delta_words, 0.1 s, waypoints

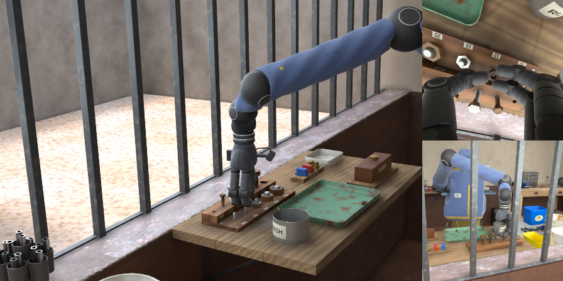R 72 638 1629, 0 100 0, -33 0 -94, 8, tips 0 -18 159, 15 15 160, -15 10 160. Base. Camera 684, -1 27 96, 100 4 0

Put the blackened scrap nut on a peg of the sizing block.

R left 1 down 7 away 4 cw 1 close 8t500502500i500496498m500497498 B500500500
